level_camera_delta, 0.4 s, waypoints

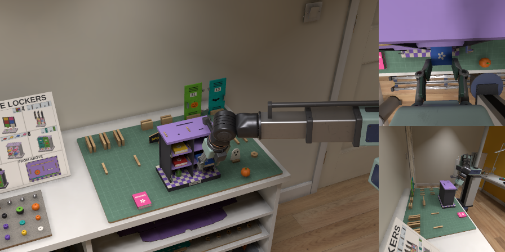R 78 990 1223, -16 91 37, 92 0 39, 45. Base. Camera 1095, 1 57 82, 100 -1 0

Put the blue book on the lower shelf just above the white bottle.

R493504517500501500491 B500500500
